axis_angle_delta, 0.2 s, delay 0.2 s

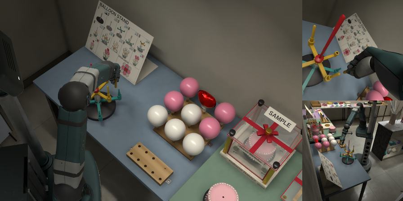R 276 550 247, 1 -3 -100, 36 93 -3, 0, tips 17 39 124, 21 52 124, 4 57 126. Base. Camera 243 -533 1597, 11 57 -82, 98 -18 1

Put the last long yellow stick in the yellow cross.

position: -3.3 7.9 0.8; rotation: 0.10 -0.05 0.99 5.6; gripper: 0.0; thumb: -0.1 0.8 -0.3; index: 0.0 -0.2 -0.1; middle: 0.0 -0.8 -0.4
base: 0.0 0.0 0.0
